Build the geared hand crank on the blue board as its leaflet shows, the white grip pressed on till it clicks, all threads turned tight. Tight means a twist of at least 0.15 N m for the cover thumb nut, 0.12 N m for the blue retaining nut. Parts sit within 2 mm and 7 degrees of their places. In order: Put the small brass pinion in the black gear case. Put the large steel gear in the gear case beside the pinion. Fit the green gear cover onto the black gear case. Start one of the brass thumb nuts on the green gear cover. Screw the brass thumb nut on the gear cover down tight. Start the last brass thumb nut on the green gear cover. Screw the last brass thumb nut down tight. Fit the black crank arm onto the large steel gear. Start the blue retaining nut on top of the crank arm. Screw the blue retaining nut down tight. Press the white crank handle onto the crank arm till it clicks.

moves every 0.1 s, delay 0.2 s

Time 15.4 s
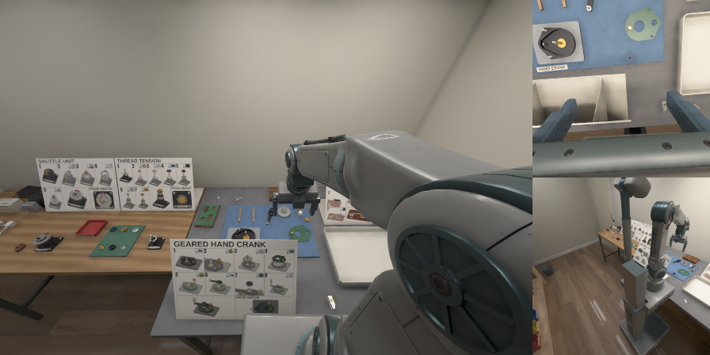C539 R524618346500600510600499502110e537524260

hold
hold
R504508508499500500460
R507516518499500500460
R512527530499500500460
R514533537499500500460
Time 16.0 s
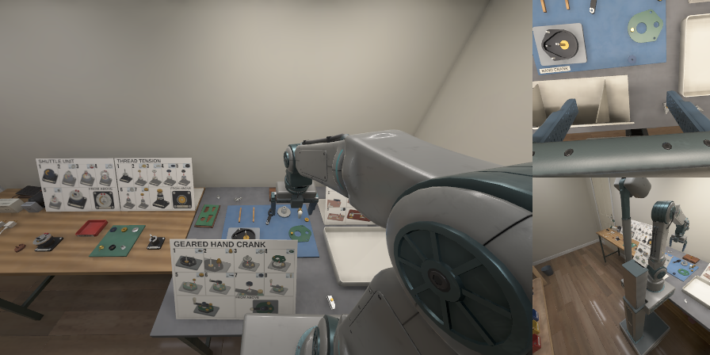C539 R524620348500599510600500502086e538524266

R515537539498500500500
R516538541498500500500
R516538542
R516538542499499500500
R516538541499499499500e517526553
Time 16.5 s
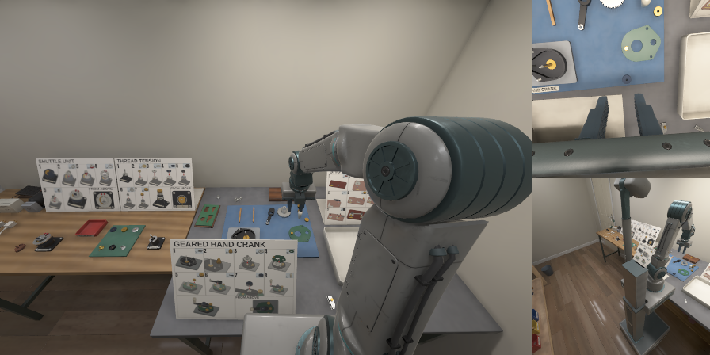C539 R530637366499600507600500502032e546530293

R516538541498500499500
R516537541499500500500
R516537541499500500500
R516537541499499500500
R516538541
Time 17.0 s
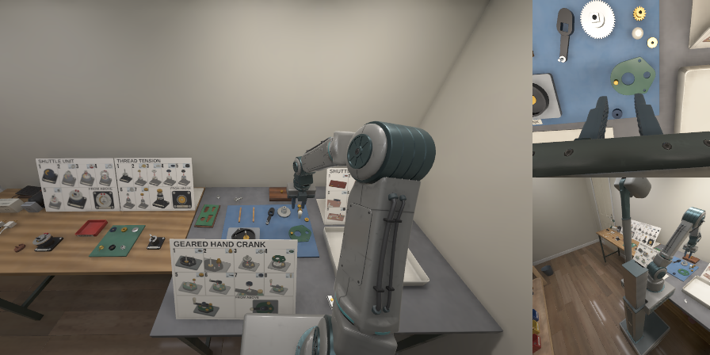C539 R538656387500600504600500503032e553545319

R516539541499500500500
R515539539499500500500
R513539537499500500500
R512538532499500499500
R508533521
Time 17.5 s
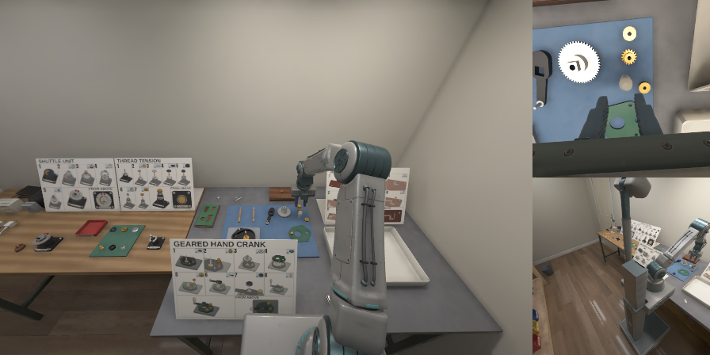C539 R545675407499600501600501503032e557566338

R504525510
R501513503
hold
hold
hold
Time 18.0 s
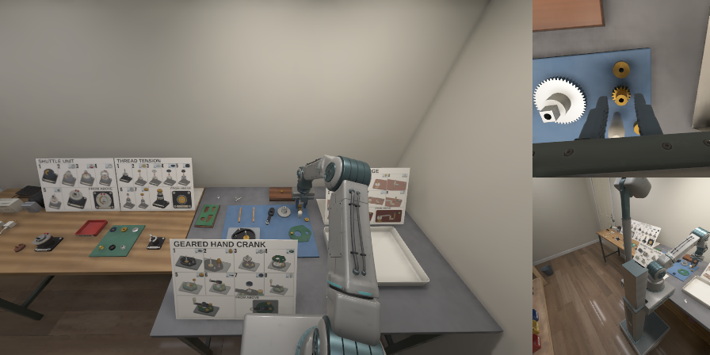C539 R548688415500600500600500503032e557576344

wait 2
R500505499
R500511498500499501500
R500514498
R501511499
R500506499
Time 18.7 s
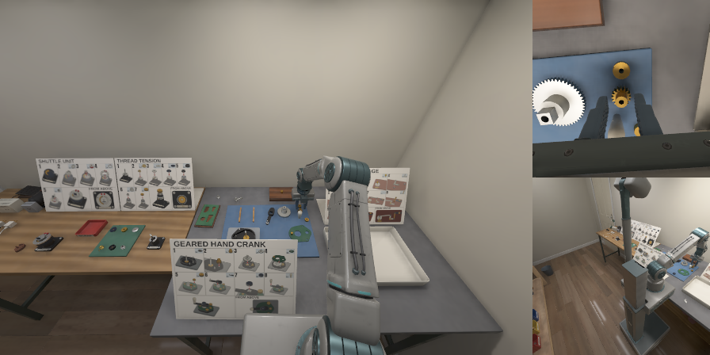C539 R548690414500600500600500504032e557578345

hold
hold
hold
R500500500500500500468
hold
hold
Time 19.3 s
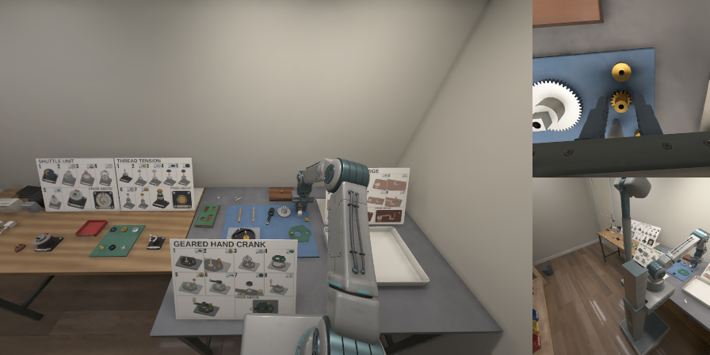C539 R548693414499600500600501504032e557579345

hold
R500494500
R499483499
R495468497
R488457493500501500500
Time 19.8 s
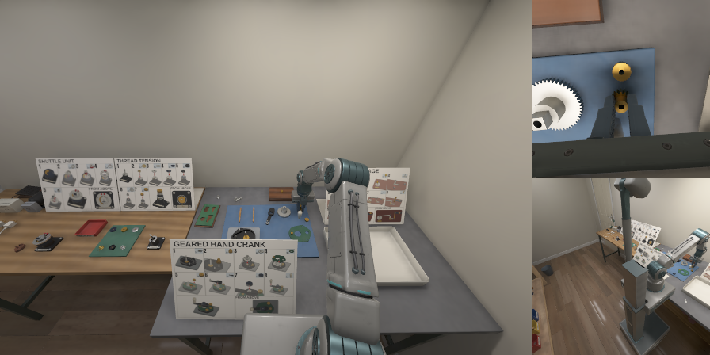C539 R548691414499600500600501504015e557578345

R479453489
R468457484499502500500
R460467479499502500500
R454476476500503500500e480474483
R451485474500503500500
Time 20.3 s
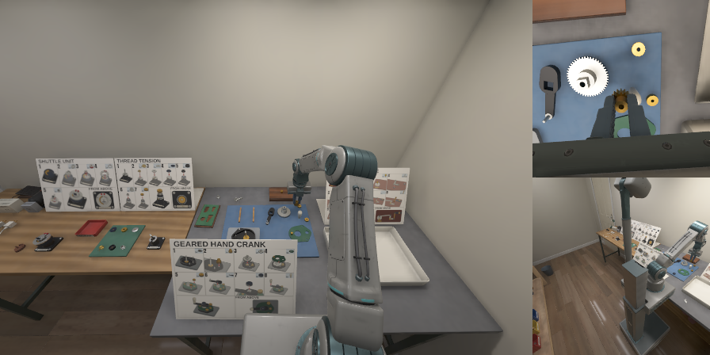C539 R536670408500600500600500502015e551562336

R449491473500503500500
R448495473499503500500
R448496473
R449496473500503501500
R449496473500503501500
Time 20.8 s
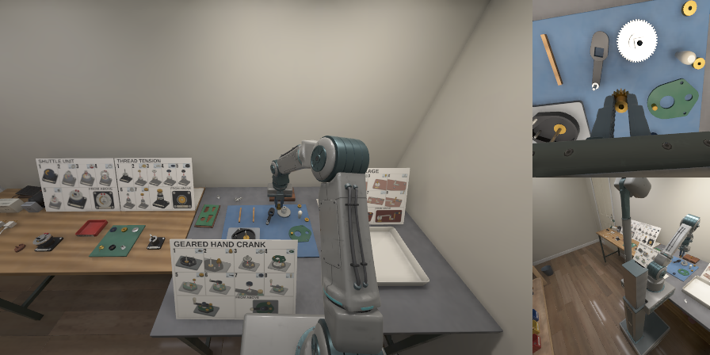C539 R512665394500600500600500497015e539553329

R449496472500503500500
R448496473500503500500
R448498473500503500500
R449500473
R450506473500502500500
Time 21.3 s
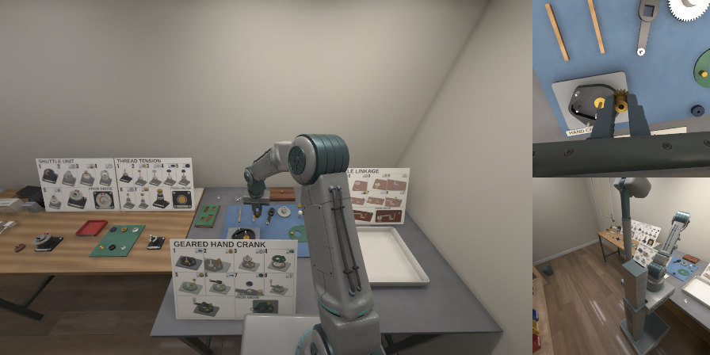C539 R486664380500600500600500491015e525549324

R451514474500503501500
R461524479
R477533488e481518511
R491534496e488518514
R498526499e493514511
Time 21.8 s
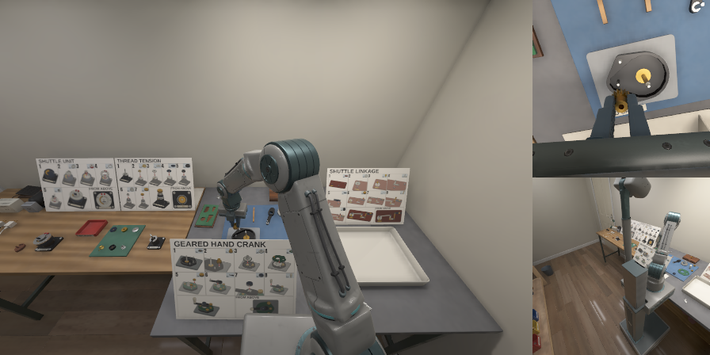C539 R466672369500600500599500488015e512554323

R500516500e496509507
R501511500
R501507500
hold
R500500500
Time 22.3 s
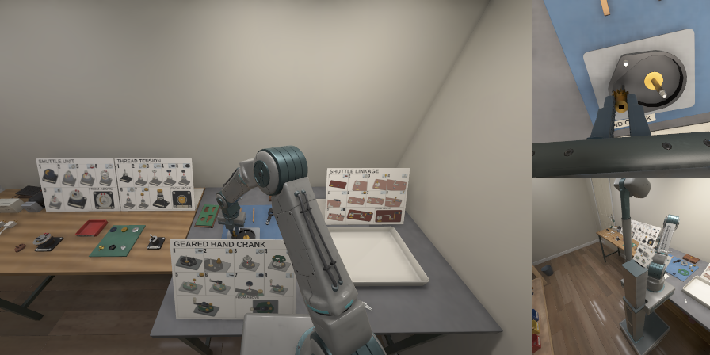C539 R465682369500600500599500488015e509559327

hold
hold
R501500500500501500500
R501500501
R501501501
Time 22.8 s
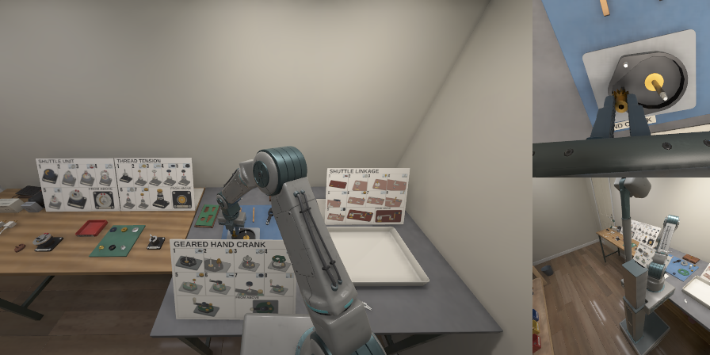C539 R465682369500600500599500488015e509559327

R501502501
R502504501
R501506500
R500511500
R500514500
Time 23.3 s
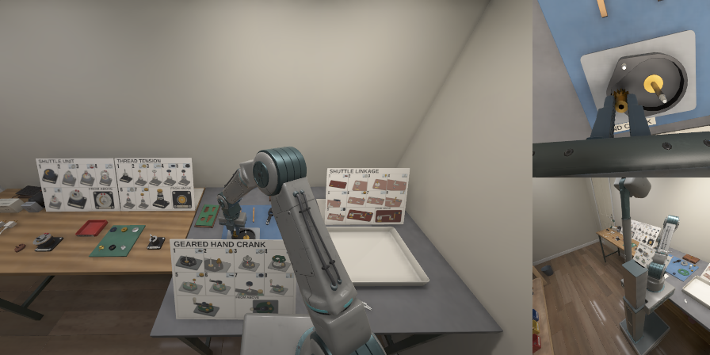C539 R466683369500600500599500487015e509559328

R500513500
R500509500
hold
R500502500
hold
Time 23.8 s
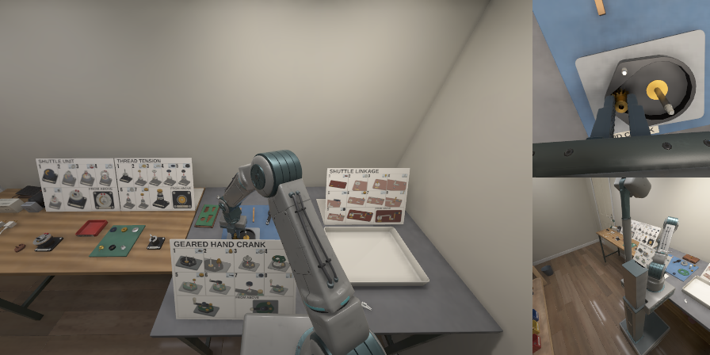C539 R466689369499600500599500487015e508562330

hold
hold
R500500500500500500519
hold
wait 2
R500493500
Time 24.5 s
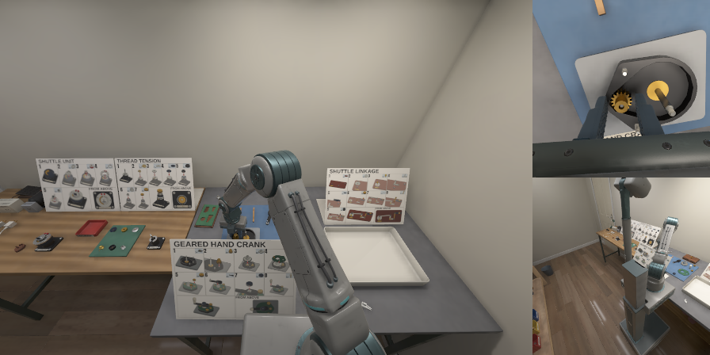C539 R466689369500600500599500487034e507563330

R500482499
R504469502
R512460507500499500500
R524462517500498500500
R536473525500496500500
R544486531500496499500
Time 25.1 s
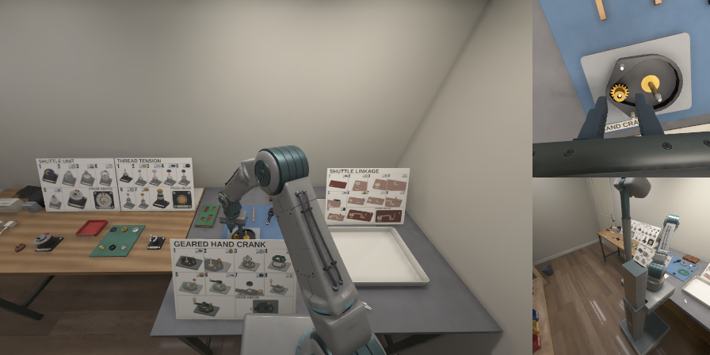C539 R468676371500600500599500488034e514555326

R547495533499496499500
R548501534500496500500
R549504534500496500500
R548505534500496500500
R547506533500495500500e529515516
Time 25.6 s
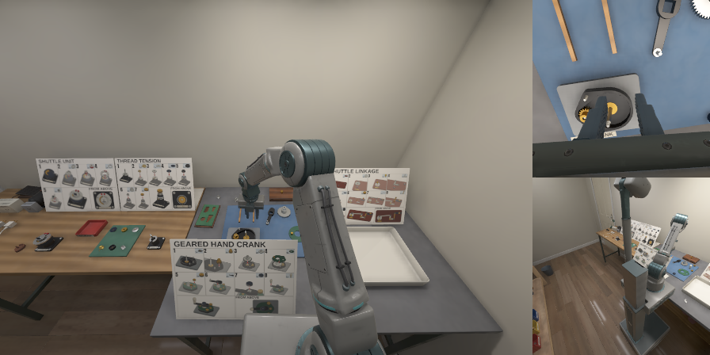C539 R490671387500600500600500495034e528556331

R548507533500495500500e529516516
R549507533500496499500e527518516
R546509532500496499500
R542513531501496500500
R534516524501497500500
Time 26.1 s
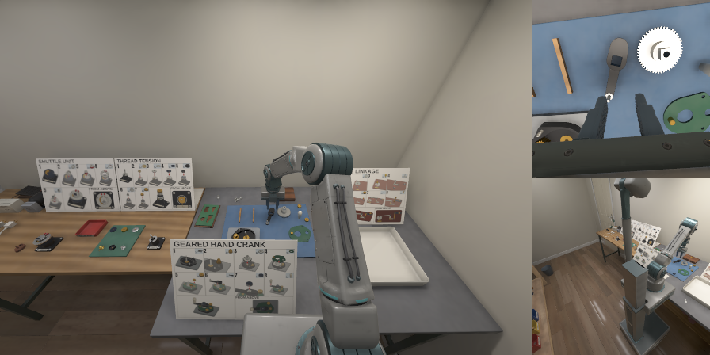C539 R514675404500600499600500503034e541565339

R521518515
R508515506
R502508502
R501502500500500500500
hold
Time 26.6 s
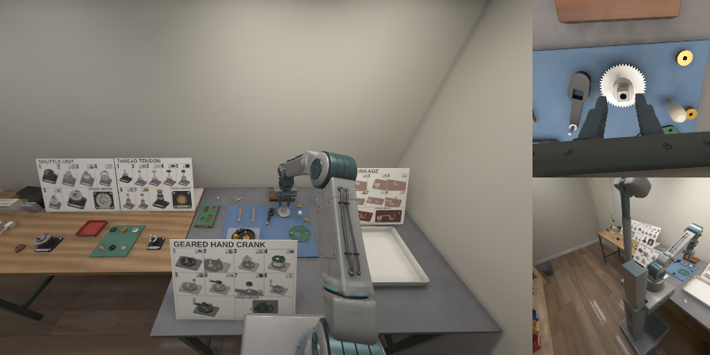C539 R525682412500600500600500506034e546572343

hold
R500507500
R501513499
R501516499
R501512499
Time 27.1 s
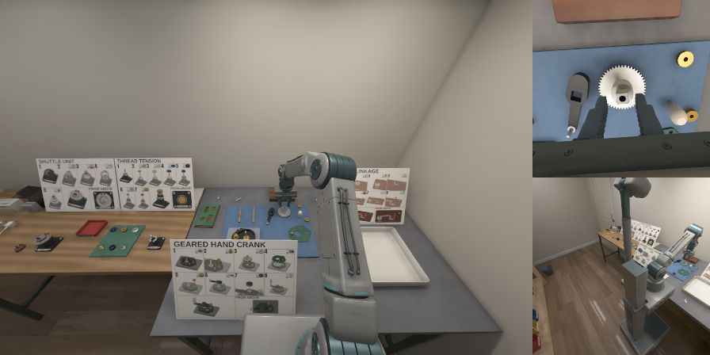C539 R525683413500600500600500506034e546573344

R500507499
hold
hold
hold
R500500500500500500466
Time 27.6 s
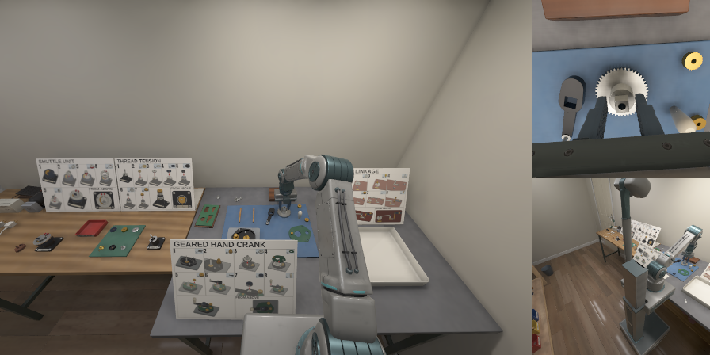C539 R526688412500600500600500506034e546575345

hold
hold
R500500500
R500493500
R499481499
R495465496
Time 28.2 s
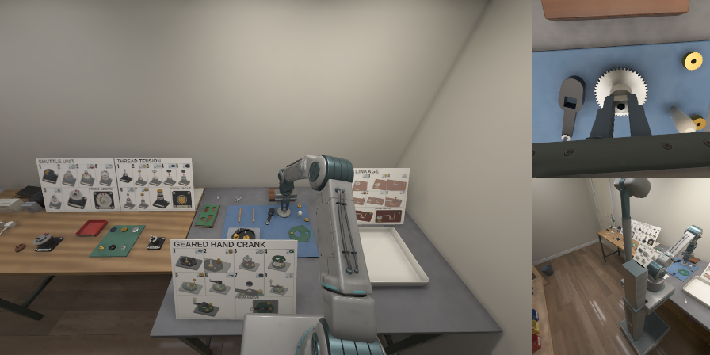C539 R526688412500600500600500506016e546575345

R488451489
R478449481
R468456473
R461469466
R456480462
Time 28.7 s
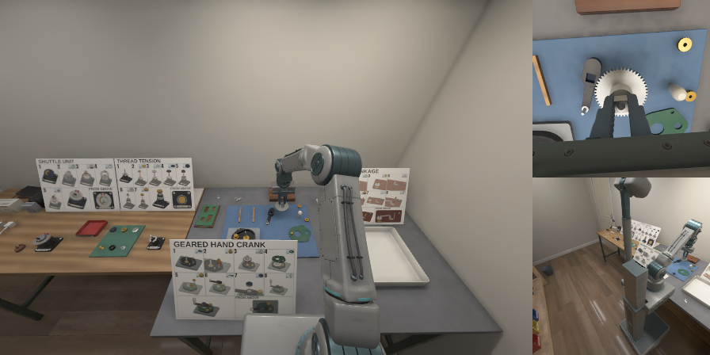C539 R518668405500600500600500506016e542561336

R454488460500499500500
R453493459e481483482
R454495460
R454496459
R456498461
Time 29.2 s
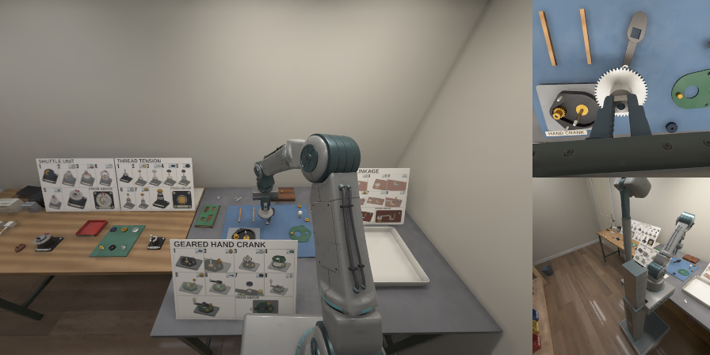C539 R496662386500600500600500507016e533550325

R458502463
R468507472
R481511483
R493511494
R499510498
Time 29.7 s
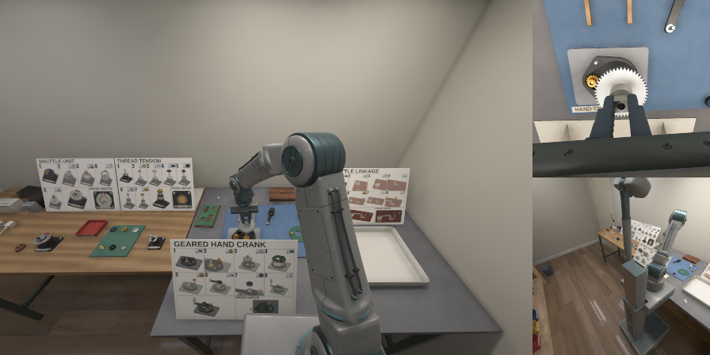C539 R479664370501600500600499507016e524547321

R500507500
hold
hold
hold
hold
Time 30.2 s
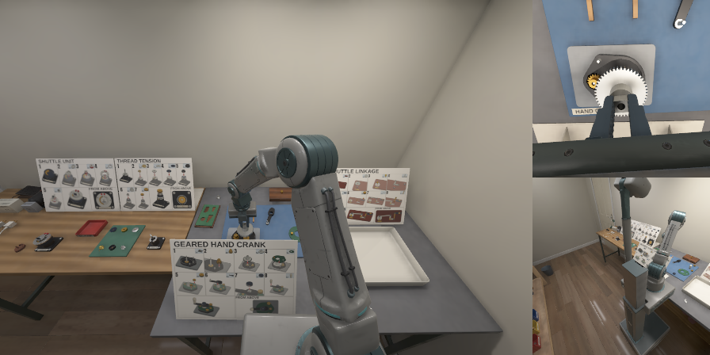C539 R478668369500600500600500507016e522549322

R500499499
R500501499
R500503499
R501506499
R500510499
R500514499
R500516500
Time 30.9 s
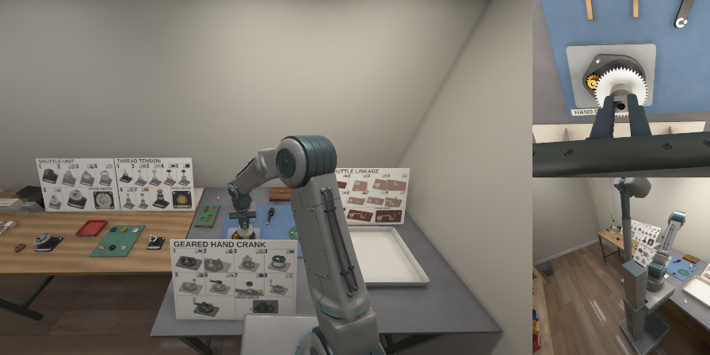C539 R478671369500600500600500507016e521550323

R501518500
R500519500
R500518499
R500514500
R501509500
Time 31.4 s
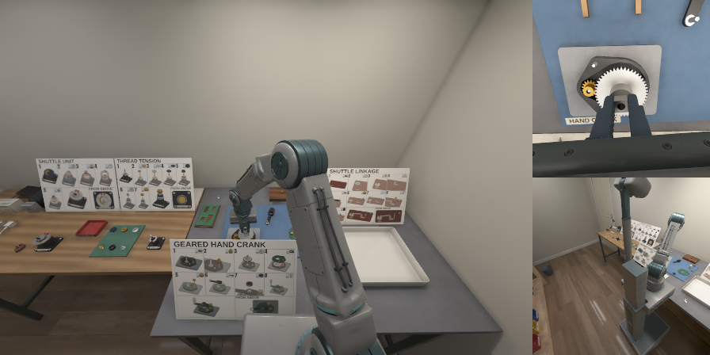C539 R478680369500600500600500507016e518555327

hold
hold
R500498499
hold
hold
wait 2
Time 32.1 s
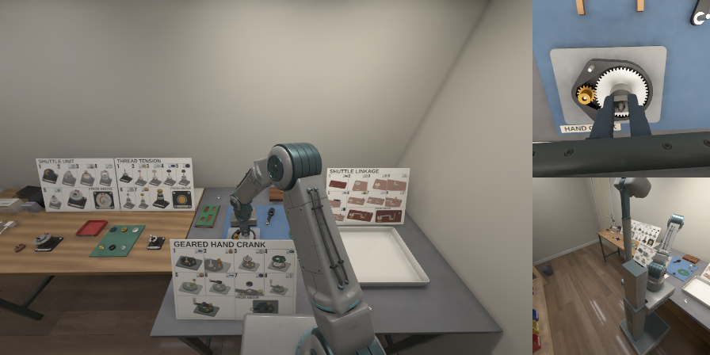C539 R478684369500600500600500507016e517557328

hold
hold
R500499499500500500516
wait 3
R501494500
R501482500500499500500
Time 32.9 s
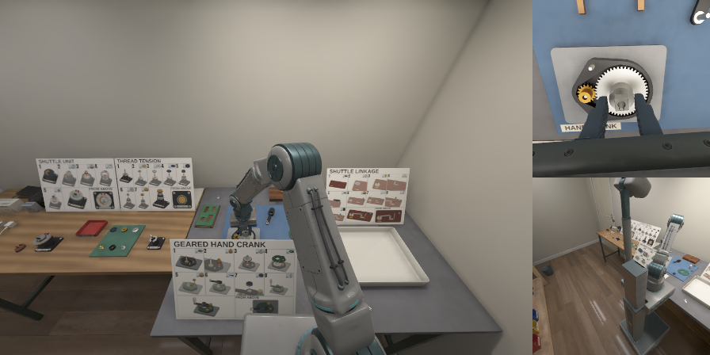C539 R478683369500600500600500507032e517557328

R511473501500491500500
R529473503500476500500
R547483506500462500500
R557495507500454500500
R559505507499451499500e552502507
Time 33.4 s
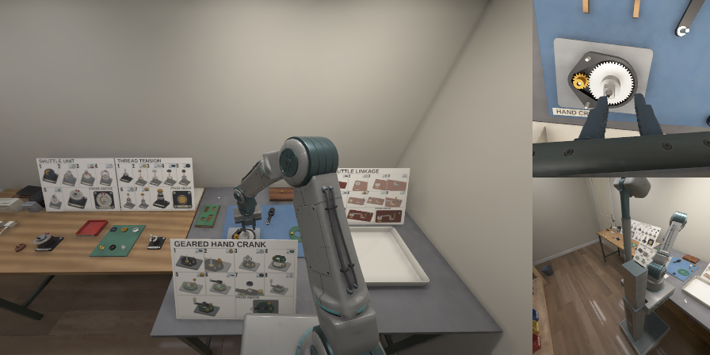C539 R487673370500600500594500535032e528550325

R559510508499450499500
R559513508500450499500
R559515507500450500500
R556517506500452499500
R553521506499456499500
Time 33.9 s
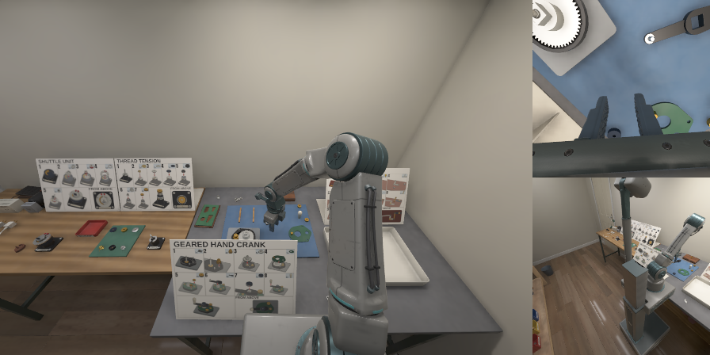C539 R516678374500600500535500594032e553553328

R541524505500465499500
R524523503500479500500
R509517501500491500500
R502509500
hold
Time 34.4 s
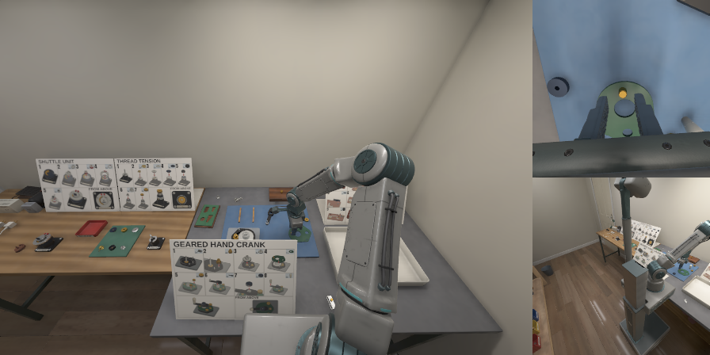C539 R533688376500600500486500599032e567561332

hold
hold
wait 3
R500500501
hold
hold
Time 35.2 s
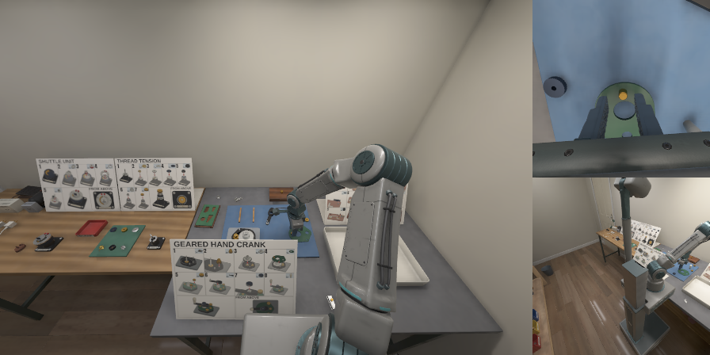C539 R533689376500600500486500599032e567562332

hold
R499508500
R498515501
R498518501500499500500
R499514501
hold
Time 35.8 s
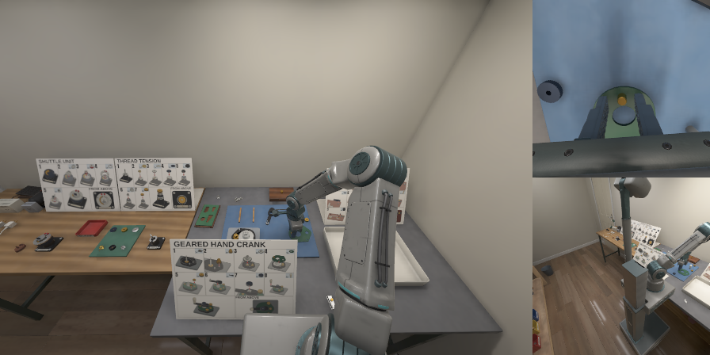C539 R533693377500600500486500599032e566564334

R499503500
hold
hold
R500503500500500500468
hold
R501501501500500500513
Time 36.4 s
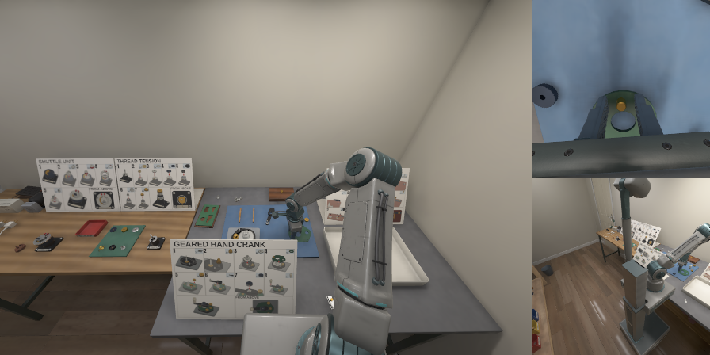C539 R533695377500600499485501599030e566566336

hold
hold
hold
hold
hold
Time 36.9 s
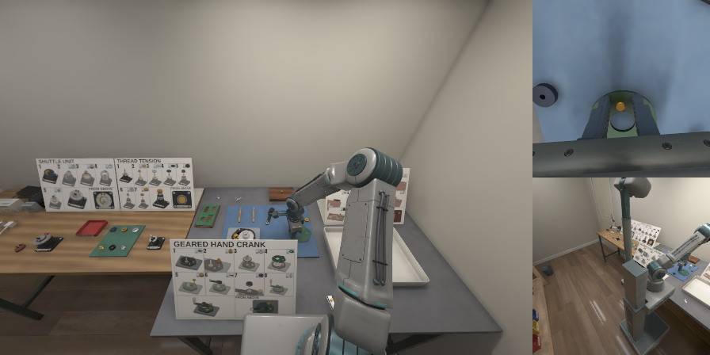C539 R533695377500600499485501599027e566566335

R500501500
hold
hold
R500501500500500500473
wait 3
R500495500
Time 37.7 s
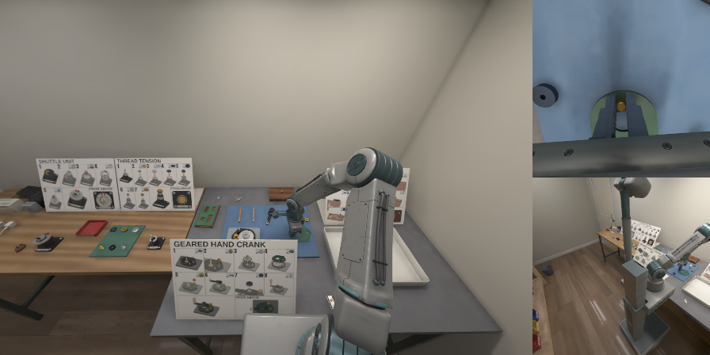C539 R533695377500600499485501599011e566566336

R499484500500501499500
R497469500500506500500
R493455498500514500500
R486451498500527500500
R478456497500542500500
R472469496500552500500
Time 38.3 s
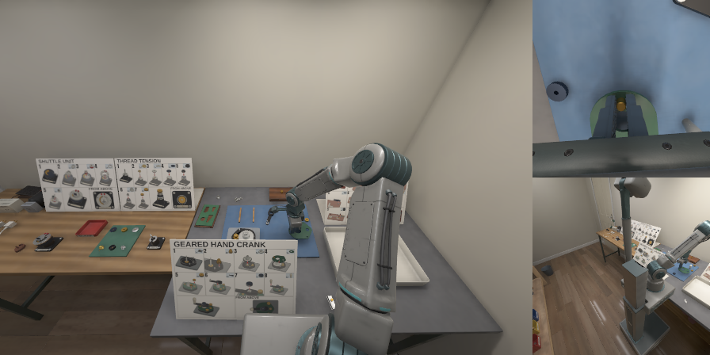C539 R532685376500600499494501600011e566559330

R471481496501556500500
R471490496500557500500
R471494496500558500500
R471496496500558500500e466494497
R471496496500557499500e467495496
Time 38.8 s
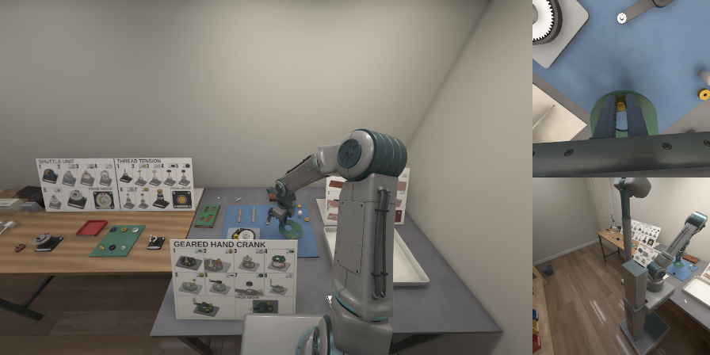C539 R519671375499600500571501571011e550548323

R471496496500557500500
R471496496500558500500
R471496495500558500500
R471497495499558500500
R471498495500557501500
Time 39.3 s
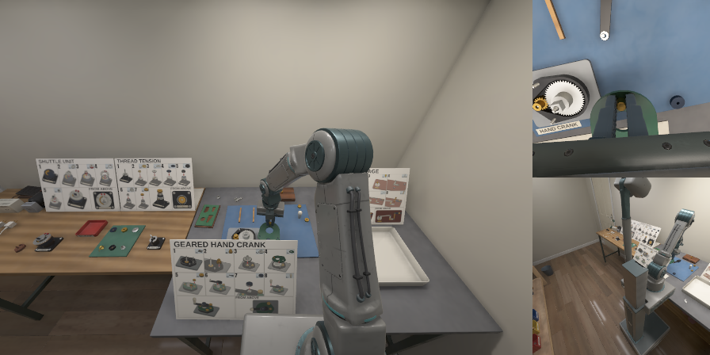C539 R503669372500600500595500469011e530545319

R471498496500557501500
R473501495500554501500
R476505496499549501500
R482509497500537500500
R490511499500522500500
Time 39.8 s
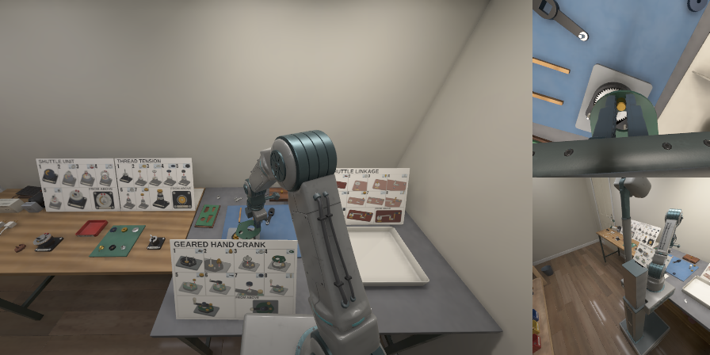C539 R489669370500600500529500404011e514546316

R496511499500509501500
R500510500
R500507500
R500503499500500500500
hold
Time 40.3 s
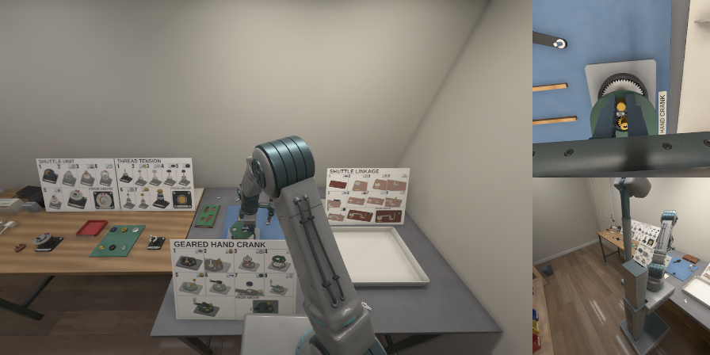C539 R485675369500600500501500400011e510549317

hold
hold
R500501500
R501504500500501501500
R501510500
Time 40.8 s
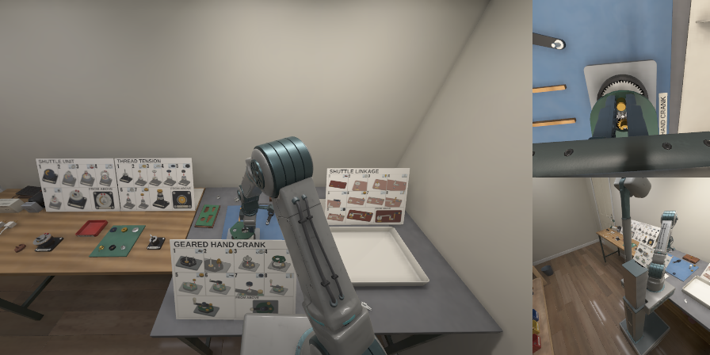C539 R485675369500600500501500400011e509549317

R501514500
R500516500
R499514500
R500511500
R500508500
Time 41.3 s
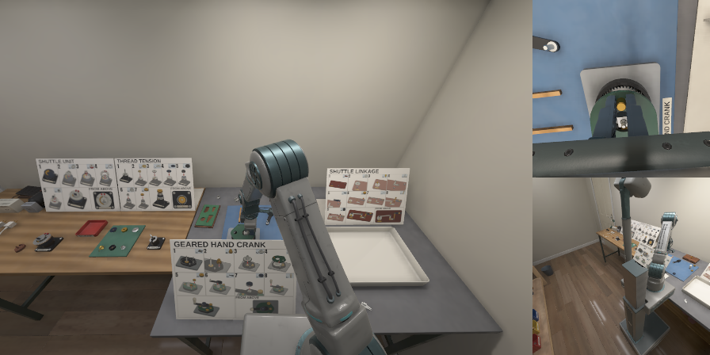C539 R486682369500600499500499400011e508552320

R500508500
R500508499
R500508500
R500507500
R500505500
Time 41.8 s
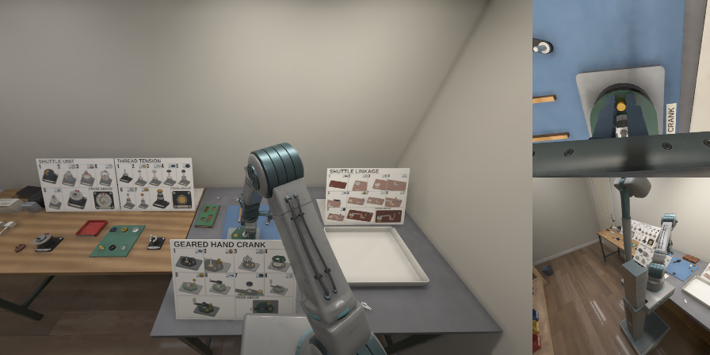C539 R486686369499600500500500400011e507555322

hold
hold
R500500500501500500524
hold
hold
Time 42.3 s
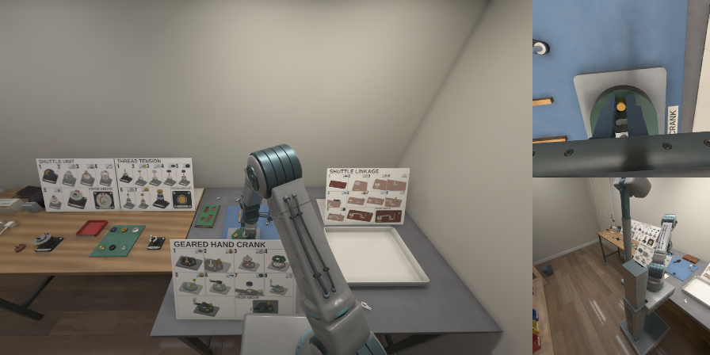C539 R485688369499600500500500400029e506557324

hold
R501499500
R504489501500497500500e509494498
R510479504500492500500
R527477511500477499500
R544484518500463499500
